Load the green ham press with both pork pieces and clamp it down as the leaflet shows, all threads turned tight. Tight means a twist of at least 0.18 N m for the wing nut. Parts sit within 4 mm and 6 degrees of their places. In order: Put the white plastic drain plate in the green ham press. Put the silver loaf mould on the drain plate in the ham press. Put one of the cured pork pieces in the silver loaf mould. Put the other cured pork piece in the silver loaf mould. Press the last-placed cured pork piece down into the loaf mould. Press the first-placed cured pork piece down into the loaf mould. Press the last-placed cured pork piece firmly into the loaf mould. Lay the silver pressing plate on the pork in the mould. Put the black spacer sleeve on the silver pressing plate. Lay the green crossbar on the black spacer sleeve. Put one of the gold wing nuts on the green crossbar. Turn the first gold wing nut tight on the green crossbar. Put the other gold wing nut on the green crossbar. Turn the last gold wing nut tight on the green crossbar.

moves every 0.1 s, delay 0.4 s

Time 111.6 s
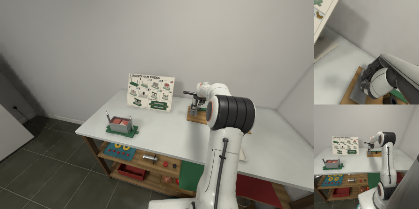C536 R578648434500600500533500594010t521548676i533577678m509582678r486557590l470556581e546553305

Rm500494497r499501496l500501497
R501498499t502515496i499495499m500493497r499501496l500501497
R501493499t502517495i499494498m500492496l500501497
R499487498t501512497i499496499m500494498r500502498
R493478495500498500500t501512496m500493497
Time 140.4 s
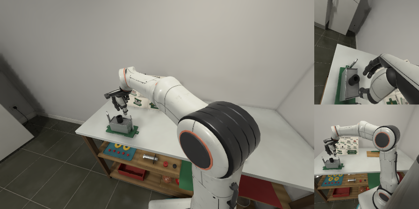C536 R441614387503600503431500573045t521533676i534600678m508600677r486557594l469556582e521541277

R561512516500511499500
R562511516500511499500
R561511515500512498500
R561512515500512498500
R561511516500511499500
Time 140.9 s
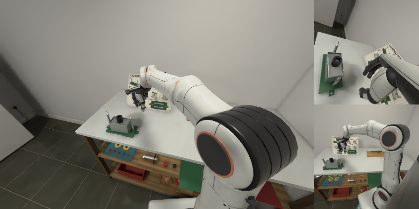C536 R473614397506600503448500586045t521533676i534600678m508600677r486557594l469555584e528539273

R561512516500511499500
R560511516501512498500
R560511515501512498500
R561511515501511499500
R561511516500511499500
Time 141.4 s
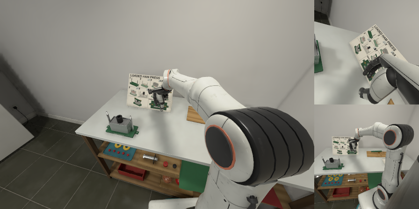C536 R506620405506600501467501595045t521533676i534600678m508600677r486557594l469555584e532539273

R560512516500512499500
R560512515501512498500
R561511515501511498500
R561510516501511499500
R561511516500512499500
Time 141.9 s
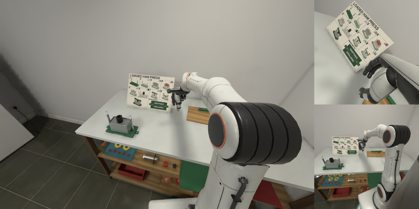C536 R538626413506600500488501599045t521533676i534600678m508600677r486557594l469555584e535540279

R561512515500512498500
R560511515501511498500
R560511516501511498500
R560511515501510499500
R558511513501509499500
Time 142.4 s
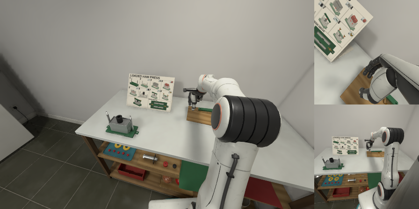C536 R571633422506600497510502599045t521533676i534600678m508600677r486557594l469555584e542544291

R553509510502506498500
R545508508502504498500
R531505505
R518503503501501499500
R507501501
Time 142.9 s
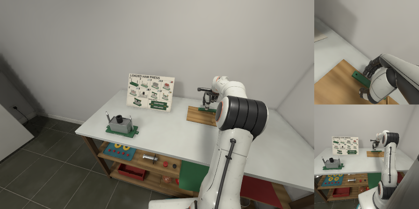C536 R603639429506600496528502596045t521533676i534600678m508600677r486557594l469555584e553553304

hold
R499499499
hold
hold
hold
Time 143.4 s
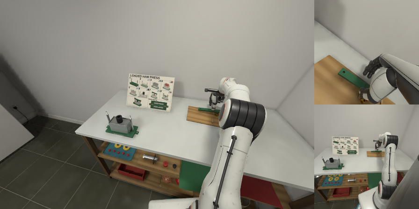C536 R615641431507600497530501595045t521533676i534600678m508600677r486557594l469555584e560559309

hold
R499499499
R498499500
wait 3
R499503498
R499507498
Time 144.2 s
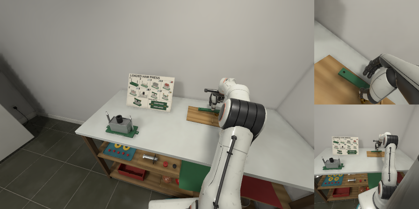C536 R615641431507600497530500595045t521533676i534600678m508600677r486557594l469555584e559559308

R499512499
R499515499
R499514499
R499509499t501502500i500498500m500498500
R499504499t501504500i500496500m500496500
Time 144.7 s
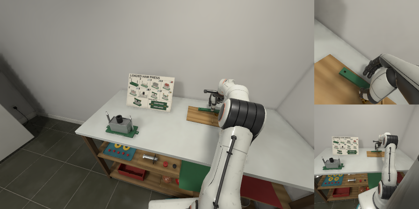C536 R615643431507600497530500595045t521533676i534600678m508600677r486557594l469555584e559559309

Rt500504500
R500500499t500504500i500496500m501496500
R500500499t500503500i500496500m501496500
Rt500503500i500496500m500496500
R499500499t500503500i500496500m500496500
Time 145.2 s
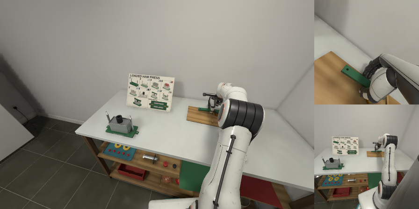C536 R614649431507600497530500595041t521535676i534598678m508598677r486557594l469555584e560560310

Rt500504500i500496500m500496500
Ri500501500m500496500
Rt499500500i499500500m500501500
Rt500507498i499496499m500498499r500500498l501500499
Rt501514496i499492498m499494497r500500496l501501496
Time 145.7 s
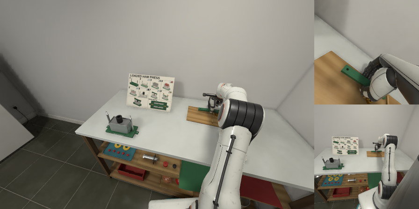C536 R614650431507600497530500595029t522541676i534591678m509592678r486557594l469555584e560560310

R500500499t502518495i499491498m499491497r500500496
R500500500r500500496l501501496
Rt502518495i499491497m500491497r499500496l501501497
Rr499500496l501501497
Rr500501496l500501497
Ri499492498r500501496l500501497
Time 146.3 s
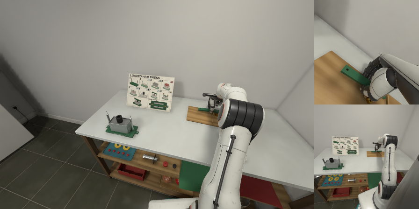C536 R614650431507600497530500595025t521543676i533590678m509590677r486557591l470556581e560560310

R500499499
R500493499r500501496l500501497
R498486499
R491476497
R482470494r499502498l500501499
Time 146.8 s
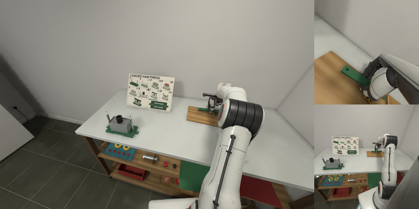C536 R614650431507600497530500595024t521543676i533589677m509589677r486558585l470558576e560560310

R468471490501499501500
R455477487
R445483485500500502500
R441486483500500502500
R440488482500499503500
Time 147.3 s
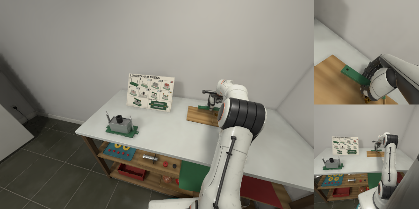C536 R611642430507600498530500595025t522543676i533589678m509590677r486559580l469559573e557557307

R439488482
R440488483499499503500
R440488483
R439488482500499502500
R440489482500499502500
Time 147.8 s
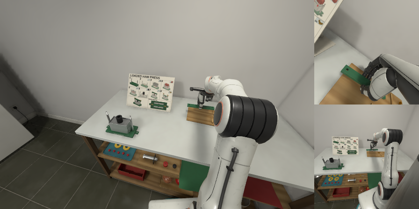C536 R582633423504600500530499596025t522543676i533589678m509590677r486560580l469560572e545546293

R440489483
R440489483
R439488483
R440488483499499501500
R440488483
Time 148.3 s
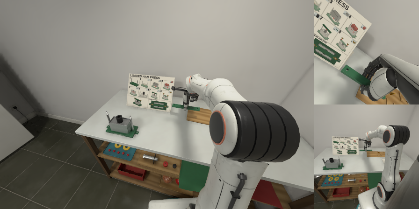C536 R550628414502600501528498596025t522543676i533589678m509590677r486560580l469560572e536540279

R440489482
R440488483499499501500
R439488483
R440489483
R440489483499499501500
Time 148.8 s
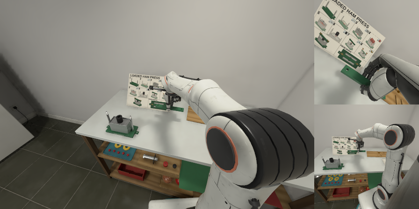C536 R517622405501600501528498596025t522543676i533589678m509590677r486560580l469560572e531538272

R440488483
R439488483
R440489483499499501500
R440489483
R440489483
